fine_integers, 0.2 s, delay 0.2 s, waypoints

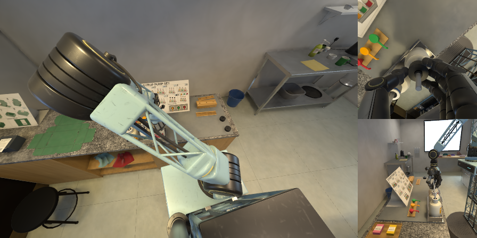R 524 220 170, 0 0 -100, -82 -57 0, 46, tips 0 -33 176, 30 19 176, 0 36 179, -30 21 176. Base. Camera 10 186 940, 56 -15 -81, -26 -97 0
52426,21961,16996,-27813,14605,-4,4552,0,-3308,17590,3034,1889,17564,0,3574,17895,-3034,2110,17566,0,0,0

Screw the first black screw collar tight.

52249,21791,16998,-25007,19040,2,3068,0,-1662,17110,3034,1903,17582,0,1995,17530,-3034,2049,17531,-14,1,9
